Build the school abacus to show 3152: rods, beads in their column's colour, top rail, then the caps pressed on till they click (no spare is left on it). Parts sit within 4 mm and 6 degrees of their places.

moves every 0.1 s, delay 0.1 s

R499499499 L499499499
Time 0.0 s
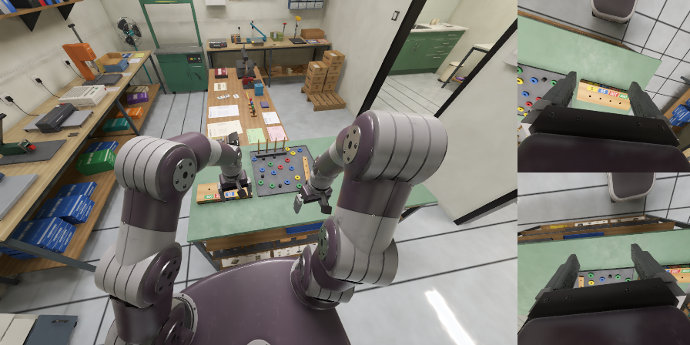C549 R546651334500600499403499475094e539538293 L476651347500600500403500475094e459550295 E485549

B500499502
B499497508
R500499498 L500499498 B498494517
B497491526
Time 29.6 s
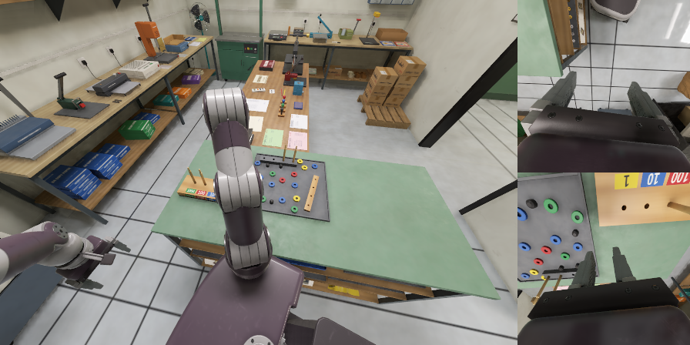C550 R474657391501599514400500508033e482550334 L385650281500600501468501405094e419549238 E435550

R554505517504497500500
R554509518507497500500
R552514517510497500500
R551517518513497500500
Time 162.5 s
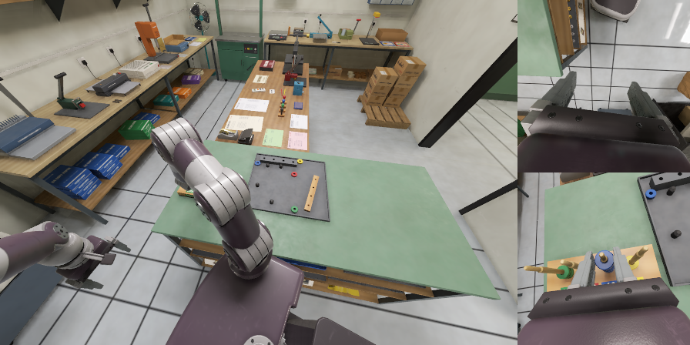C550 R440671387515571569598499480035e452564326 L385650281500600501468501405094e419549239 E435550

R500521497
R501510497
R501502498
hold
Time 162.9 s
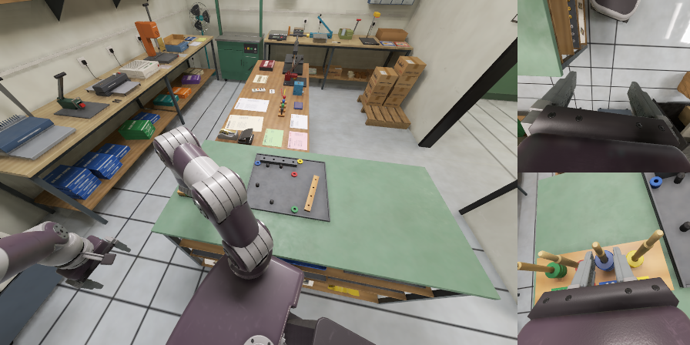C550 R440678386514571569598500480035e449572328 L385650281500600501468501405094e419549239 E435550

hold
R500499499500500500510
R500499499500500500508
hold
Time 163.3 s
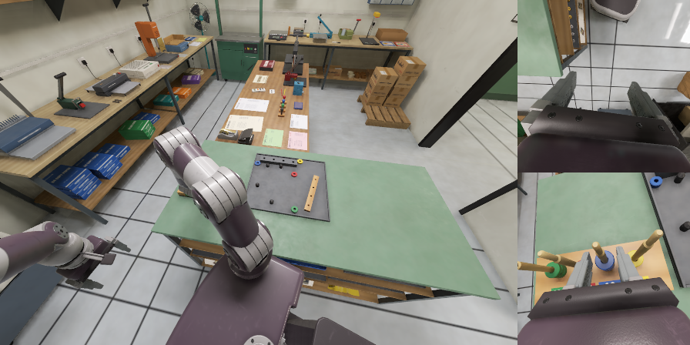C550 R440678386514571569598500480044e449572328 L385650281500600501468501405094e419549239 E435550

hold
R500497498
R499490492
R498482486
R499473481499502502500
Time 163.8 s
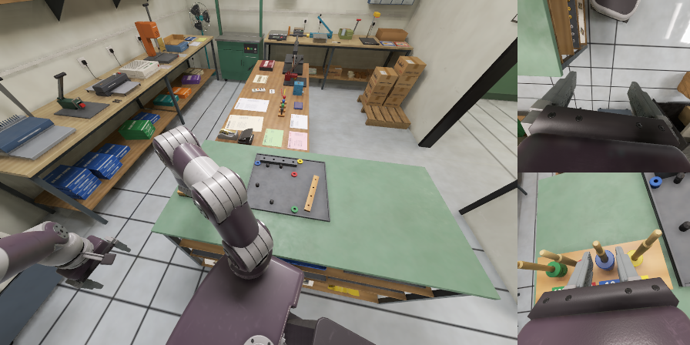C550 R440677385514571569598500480043e449570327 L385650281500600501468501405094e419549238 E435550

R501469479499505504500
R506472484498509507500
R511479492496513510503
R514483498495516511500
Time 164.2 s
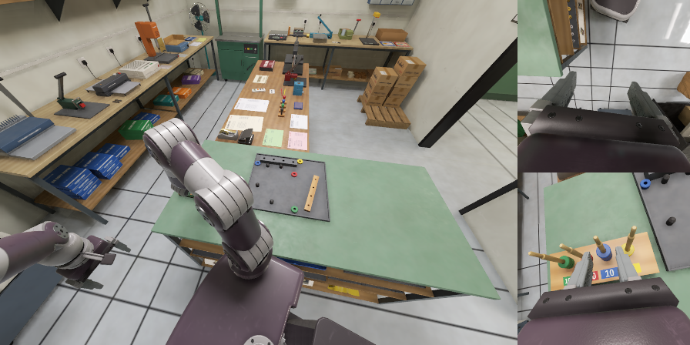C550 R440666378514573567596505474043e453560320 L385650281500600501468501405094e419549239 E435550

R515485500496517511500
R515486499496517510500
R515486499496516510500
R515485499496517510500
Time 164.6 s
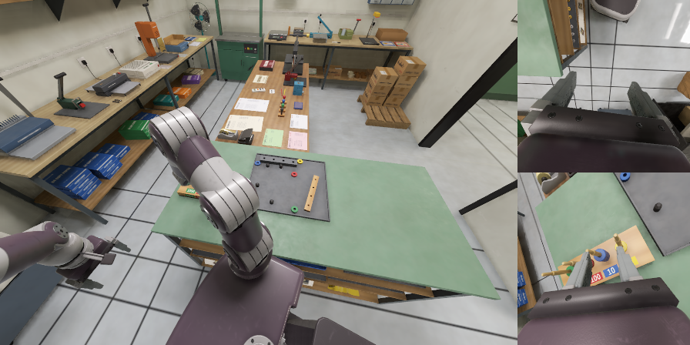C550 R446660377517580558586517452046e460553318 L385650281500600501468501405094e419549239 E435550

R515485499496517509500
R515486499496517509500
R515486499497518508500
R515485499497518507500
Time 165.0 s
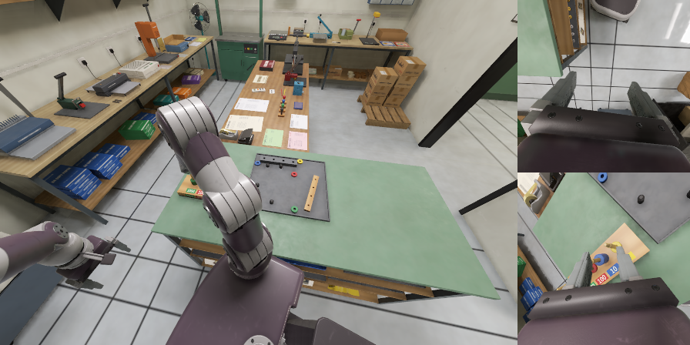C550 R452654378518585549569525432046e466547317 L385650281500600501468501405094e419549239 E435550

R514485499496518507503
R515486499496518507500
R515486499497518507500
R515486499497519506500
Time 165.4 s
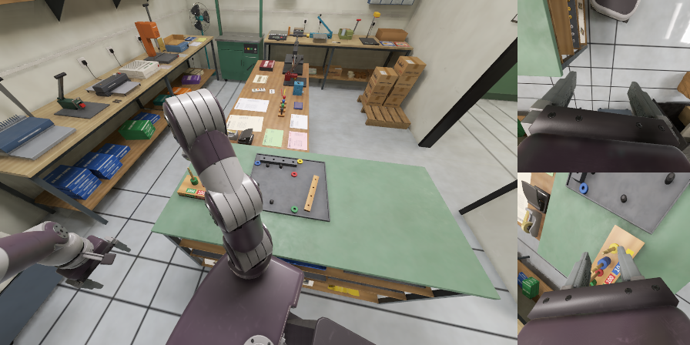C550 R458648378520590540545527415049e471543316 L385650281500600501468501405094e419549239 E435550

R515486499497519505500
R515486499498519505500
R516488499498519505500
R519490500498519504500
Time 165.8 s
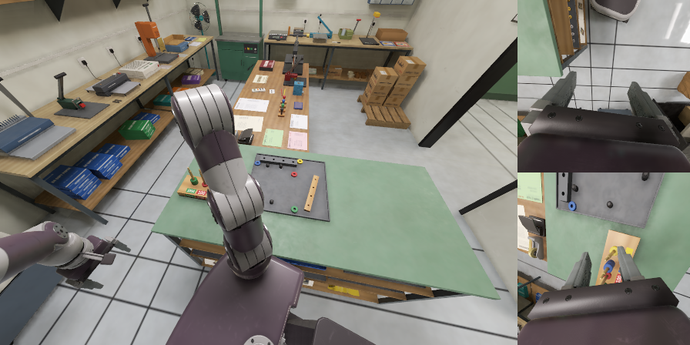C550 R464643378522593530518527405049e475541315 L385650281500600501468501405094e419549239 E435550

R521494500499519504500
R524498499500519504500
R526500499501519505500
R529504499502519505500
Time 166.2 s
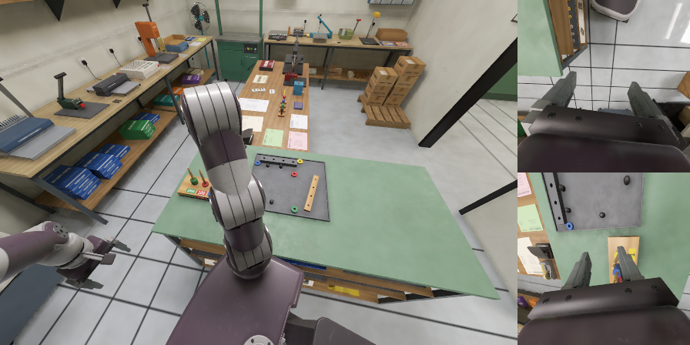C550 R472640378523595522489525404049e479540316 L385650281500600501468501405094e419549239 E435550

R531507499502519504500
R533510499502518504500
R535513499503518505500
R536515500504519505500
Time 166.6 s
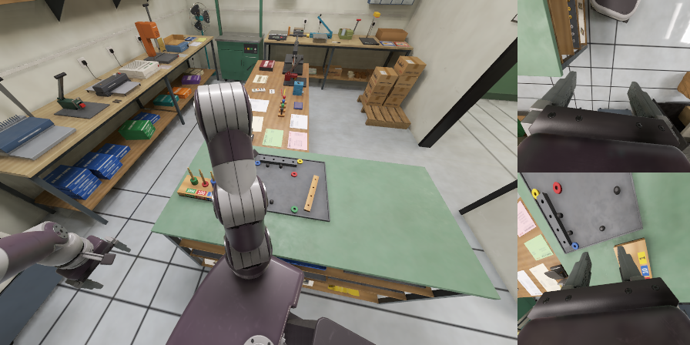C550 R485643378522596518461525411049e483541318 L385650281500600501468501405094e419549239 E435550

R537516499504519505500
R537516499504518505500
R537517499504518505500
R538517499504519504500
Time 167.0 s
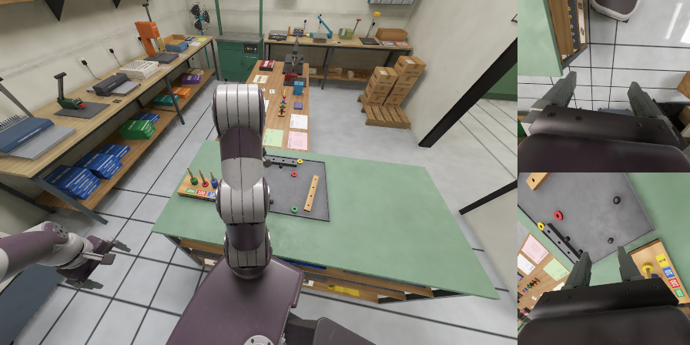C550 R500651379519597517437525427049e490543322 L385650281500600501468501405094e418549239 E435550

R538517499503519504500
R537516499503518505500
R538516499504518505500
R538517499503519504500
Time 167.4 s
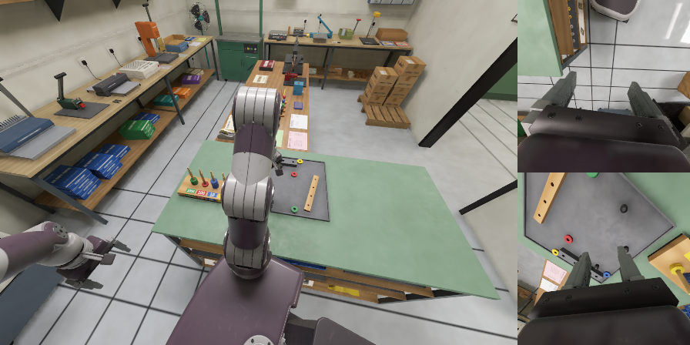C550 R515658379516597517418522448049e498547327 L385650281500600501468501405094e418549239 E435550

R538517499503519504500
R538517500503519505500
R538516500503518505500
R538516499503518504500
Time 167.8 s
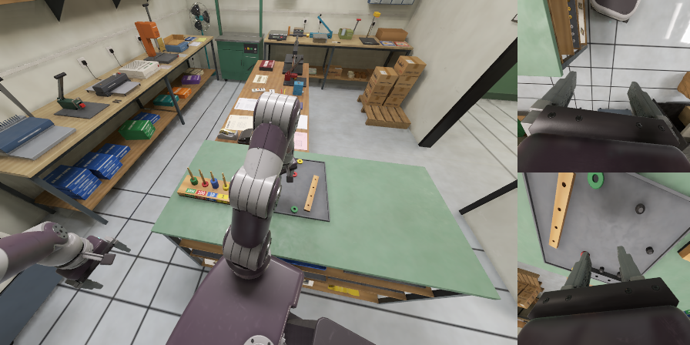C550 R531666379513598516405517474049e509552332 L385650281500600501468501405094e418549239 E435550

R538517499502519504500
R537517499502519504500
R537517500502519504500
R538517499502519505500
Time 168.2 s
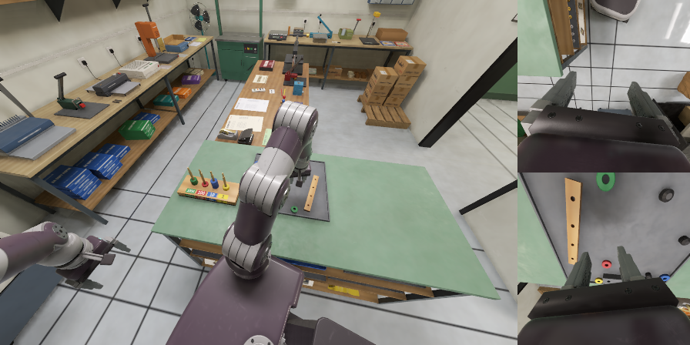C550 R546673379511598516401511501049e520559335 L385650281500600501468501405094e418549239 E435550

R538518499502519505500
R537521499502518504500
R535524499502517503500
R524525499501512502500
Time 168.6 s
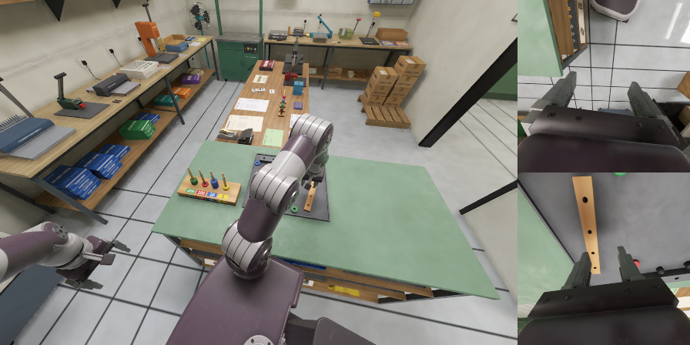C550 R562682379508599515404503529049e531569336 L385650281500600501468501405094e418549239 E435550

R512522500501506501500
R504513500
R500504499
hold
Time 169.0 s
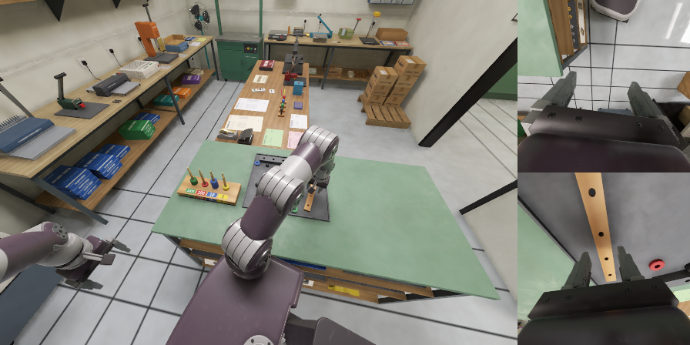C550 R569691379507599515408500540049e537578338 L384650281500600501468501405094e418549238 E435550

R499499499500500500500
hold
hold
hold
hold
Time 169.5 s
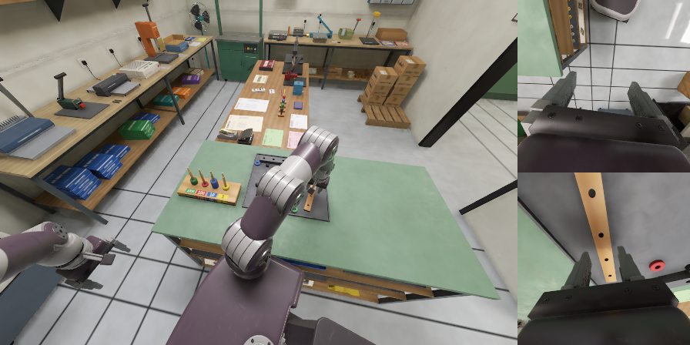C550 R569691379507599515408500540049e537578338 L385650281500600501468501405094e418549239 E435550

R499499500
hold
hold
hold
R501507503500500500497
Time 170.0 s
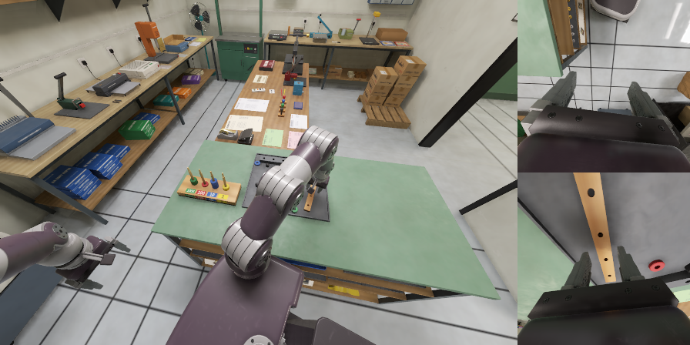C550 R569691379507599515408500540049e537578338 L385650281500600501468501405094e418549239 E435550

R502514505
R501517504
R501515501500500500497
R500509499
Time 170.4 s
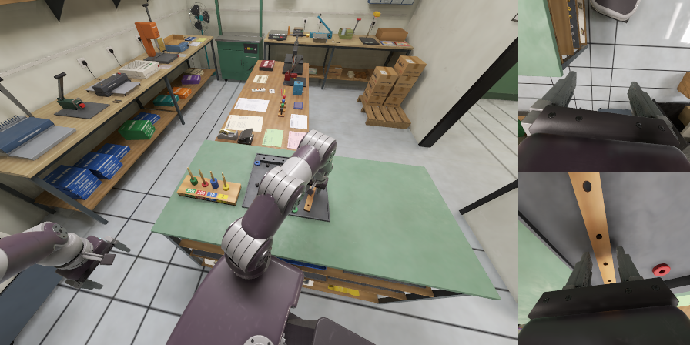C550 R569697381506599515408500540043e538583340 L385650281500600501468501405094e418549238 E435550

R500504499
R500500499501501499500
hold
hold
